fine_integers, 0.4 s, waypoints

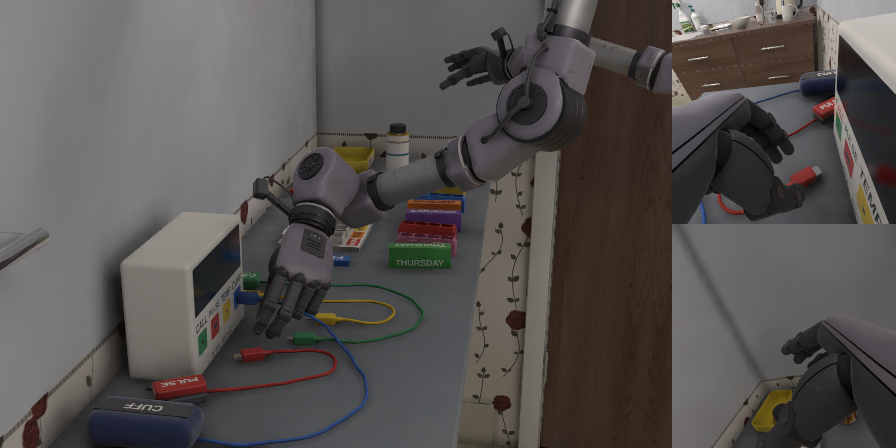R 520 -226 261, 87 27 -42, 39 -89 23, 96, tips 15 -12 123, 26 105 124, 5 106 125, -16 106 122, -40 102 103. L 317 591 51, 26 37 -89, 72 -69 -8, 31, tips 15 -24 124, 23 -70 125, 5 -69 125, -11 -40 66, -27 -38 59. Base. Camera -430 1417 541, 58 -76 -31, -80 -60 -1
52032,-22566,26117,-25181,-7309,-16850,9600,1500,-1205,12306,2592,10542,12444,500,10633,12532,-1610,10618,12174,-3972,10202,10319,31681,59124,5135,-26179,-10795,-5690,3106,1506,-2356,12386,2253,-6990,12517,500,-6935,12503,-1131,-4011,6587,-2709,-3782,5947,0,0,0

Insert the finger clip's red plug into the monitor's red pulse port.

52033,-22573,26123,-25182,-7311,-16853,9600,1499,-1201,12307,2591,10539,12445,500,10631,12533,-1610,10615,12175,-3972,10200,10320,32316,60433,2089,-27057,-8814,-5685,3136,1554,-2317,12407,2225,-6987,12518,500,-6979,12491,-1144,-4033,6653,-2649,-3716,5906,8,0,-1
